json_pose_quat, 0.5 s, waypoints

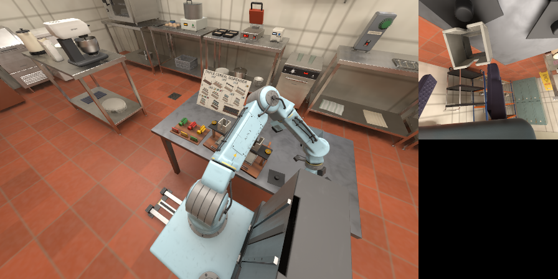R -306 -401 119, -43 21 -88, -41 -91 -2, 72. Base. Camera -20 118 778, 34 -55 -76, -85 -52 0
{"arm": {"position": [-0.306, -0.401, 0.119], "rotation": [0.063, -0.948, 0.200, 0.240], "gripper": 0.072}, "base": [0.000, 0.000, 0.000]}

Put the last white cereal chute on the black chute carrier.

{"arm": {"position": [-0.328, -0.391, 0.076], "rotation": [0.060, -0.947, 0.201, 0.243]}}
